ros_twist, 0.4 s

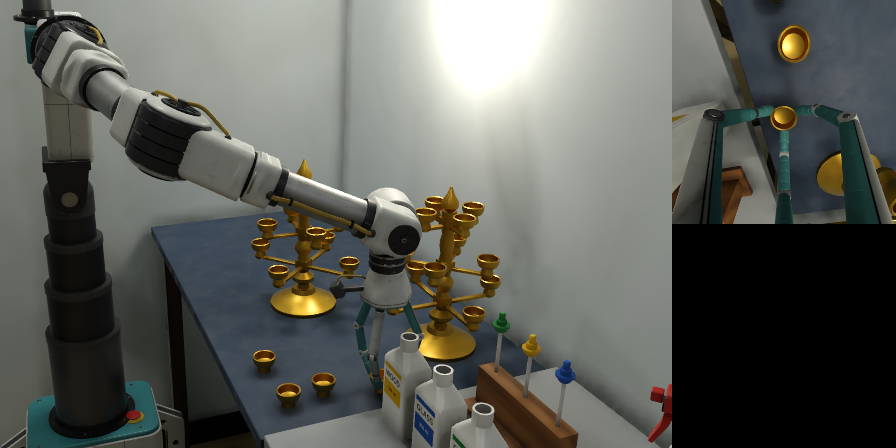R 466 -614 32, 0 0 -100, 64 77 0, 32, tips 0 -24 198, 19 12 199, -19 11 198. Base. Camera -6 -1597 719, 34 87 -35, 93 -35 2

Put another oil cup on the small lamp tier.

twist: {linear: {x: 0.000, y: 0.000, z: 0.076}, angular: {x: 0.00, y: 0.00, z: 0.00}}
gripper: {position: 0.017}
thumb: {thumb_x: 0.000, thumb_y: 0.000, thumb_z: 0.000}
index: {index_x: 0.000, index_y: -0.003, index_z: -0.001}
middle: {middle_x: 0.000, middle_y: 0.000, middle_z: 0.000}
cmd_vel: {linear: {x: 0.000, y: 0.000}, angular: {z: 0.000}}
